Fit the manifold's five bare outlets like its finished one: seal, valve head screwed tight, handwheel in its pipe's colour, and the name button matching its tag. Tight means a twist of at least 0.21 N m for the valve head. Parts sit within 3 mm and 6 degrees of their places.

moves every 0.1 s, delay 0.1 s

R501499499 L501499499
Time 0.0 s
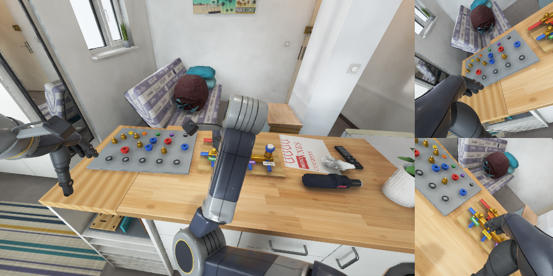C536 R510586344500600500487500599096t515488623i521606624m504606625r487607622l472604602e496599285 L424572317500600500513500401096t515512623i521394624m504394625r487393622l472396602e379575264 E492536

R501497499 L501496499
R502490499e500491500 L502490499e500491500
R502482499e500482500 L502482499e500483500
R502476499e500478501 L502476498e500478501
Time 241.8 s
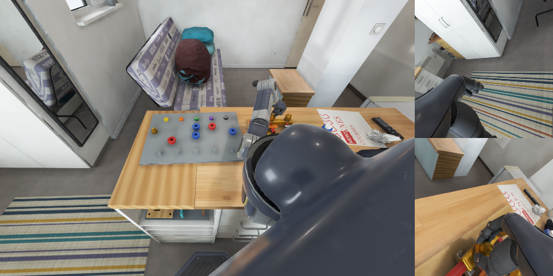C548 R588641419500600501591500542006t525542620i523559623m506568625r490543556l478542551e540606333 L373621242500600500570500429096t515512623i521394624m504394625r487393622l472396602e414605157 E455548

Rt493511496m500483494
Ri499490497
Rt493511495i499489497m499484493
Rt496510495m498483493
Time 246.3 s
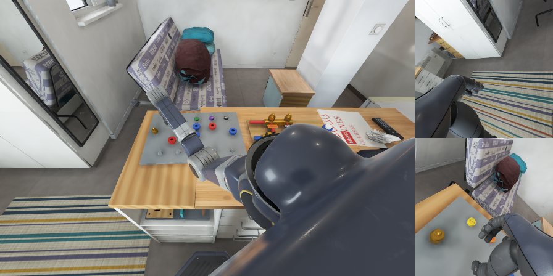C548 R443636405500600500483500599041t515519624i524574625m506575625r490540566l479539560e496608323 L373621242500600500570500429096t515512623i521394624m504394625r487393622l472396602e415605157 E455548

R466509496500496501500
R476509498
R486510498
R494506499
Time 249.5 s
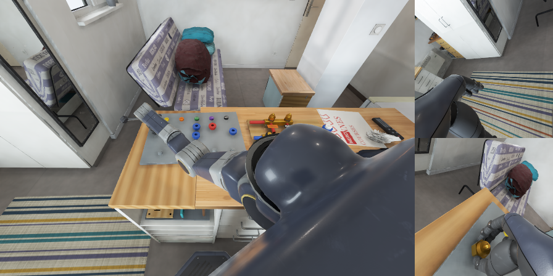C548 R428654404500600500478500598024t515528624i524567626m506567625r490541563l479540557e491604323 L373621242500600500570500429096t515512623i521394624m504394625r487393622l472396602e415605157 E455548

R502493499r500500497l501501498
R504487499t501516495m500491497l501501498
R514482498500499501500t500511497i499494499m500494498r500500497l500501498
R526480497t500512497m500493498r500501497l500500498
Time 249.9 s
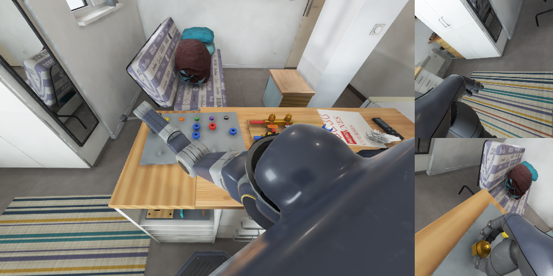C548 R429650404500600500478500598023t515528624i524566625m506566625r490541560l479540554e493607322 L373621242500600500570500429096t515512623i521394624m504394625r487393622l472396602e415605157 E455548

R539481496500498500500t501514496i499493498l500500498e524520496
R547484495500495500500t501516496i499492498m500492498r500501498l500501498
R551488494499494500500t501517495i499491497m500491497
R552490494499494500500i499492498r500501499
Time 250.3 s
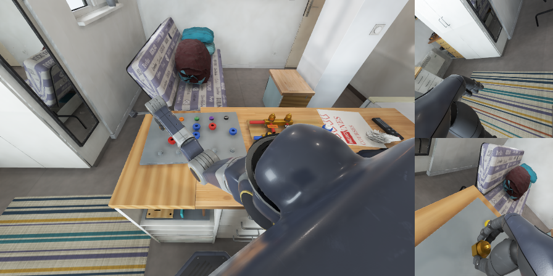C548 R447643402499600501473499596023t515528624i524566625m506566625r490541557l479541552e504617318 L373621242500600500570500429096t515512623i521394624m504394625r487393622l472396602e415605157 E455548

R552491495500493499500l500501499
R552492495500493499500
R552492494499493500500r499501499
R552492494499493500500
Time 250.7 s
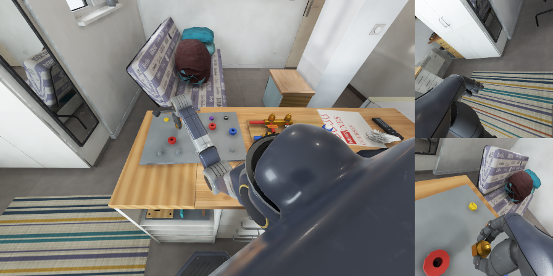C548 R469639400500600501463499593023t515528624i524566625m506566625r490542556l478542551e515623314 L373621242500600500570500429096t515512623i521394624m504394625r487393622l472396602e415605157 E455548

R552492495499493500500
R552492494500493500500
R552492494500494500500
R551492494499494499500
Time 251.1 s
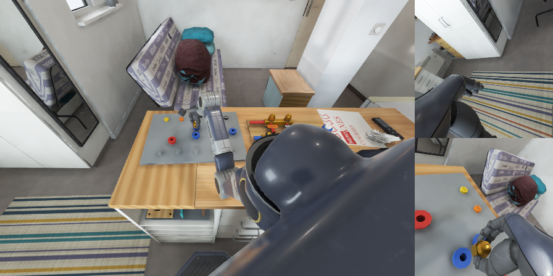C548 R492636397499600501454499589023t515528624i524566625m506566625r490543556l478542551e522626311 L373621242500600500570500429096t515512623i521394624m504394625r487393622l472396602e415605157 E455548

R551492494499493499500
R551492495500493500500
R551492495500493500500
R552492494500494500500
